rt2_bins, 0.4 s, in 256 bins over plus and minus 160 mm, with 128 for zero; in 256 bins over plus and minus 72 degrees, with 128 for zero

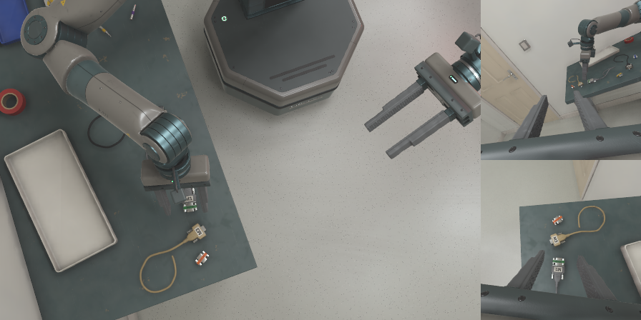R 570 -503 72, 40 -10 -91, -26 -96 -1, 70. L 591 -110 278, 26 -91 -31, -92 -14 -38, 56. Camera 668 -414 1161, -14 5 -99, 34 94 0

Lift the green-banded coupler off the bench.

0 128 128 123 128 128 129 116 128 128 128 128 128 128 143
